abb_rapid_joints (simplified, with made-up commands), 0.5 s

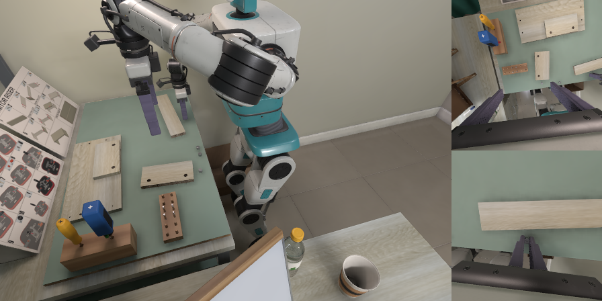R joints 57 65 -90 132 -121 78 72, 289 -246 795, 0 0 -100, -2 -100 0, 13. L joints 133 49 -106 110 121 -98 59, 382 220 1143, 0 0 -100, 0 -100 0, 128. Torso joints 384. Base. Camera 318 809 1534, -15 -71 -69, -97 24 -4
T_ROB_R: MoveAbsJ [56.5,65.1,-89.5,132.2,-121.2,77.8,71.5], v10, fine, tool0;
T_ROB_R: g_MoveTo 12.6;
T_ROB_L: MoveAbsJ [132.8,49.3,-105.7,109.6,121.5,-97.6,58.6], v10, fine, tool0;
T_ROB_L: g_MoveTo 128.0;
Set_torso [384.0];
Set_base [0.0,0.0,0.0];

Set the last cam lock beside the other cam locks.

T_ROB_R: MoveAbsJ [61.2,50.6,-89.8,134.3,-118.5,87.2,65.0], v200, fine, tool0;
T_ROB_R: g_MoveTo 0.0;
Set_base [0.0,0.1,0.0];
